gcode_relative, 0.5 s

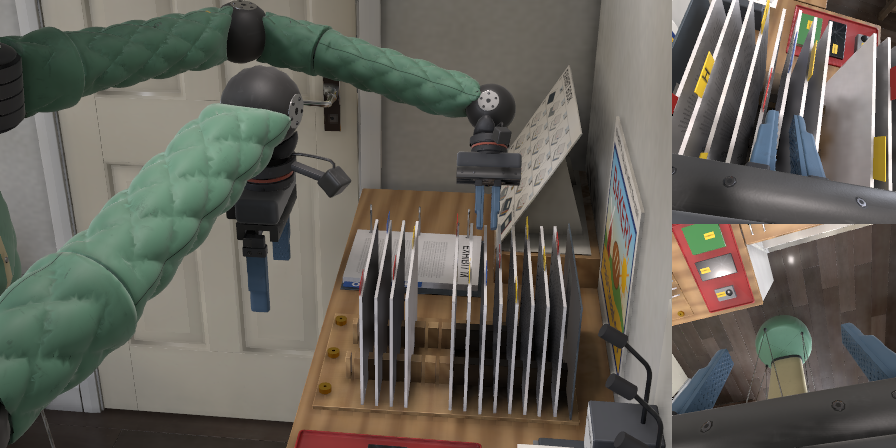R 626 -146 488, 0 0 -100, 0 -100 0, 110. L 874 438 273, 1 -65 -76, -100 -2 0, 13. Base. Camera 868 -1155 1081, -14 88 -46, 99 15 -2

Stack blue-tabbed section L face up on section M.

T1 G91 G1 X-0.2 Y0.0 Z0.1
T2 G91 G1 X-0.6 Y0.6 Z-24.2
M100 (base) 0.1 -0.1 -0.1
